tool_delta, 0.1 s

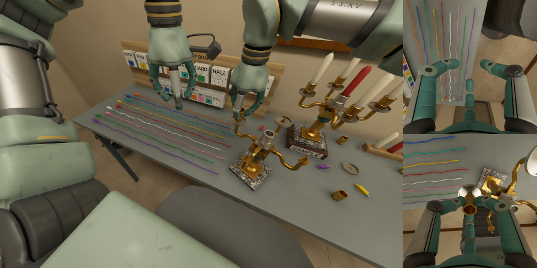R 121 260 335, 1 100 2, 48 2 -88, 20, tips 0 -18 146, 15 9 146, -16 9 146. L -62 191 304, 0 100 0, 23 0 -97, 46, tips 0 31 146, 27 -15 146, -27 -16 147. Base. Camera 499, 0 73 68, 100 0 0

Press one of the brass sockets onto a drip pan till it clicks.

R500501502499500500485t500516492i482488490m518489489 L500500500500500500501t500500500i500500500m500500500 B500500500
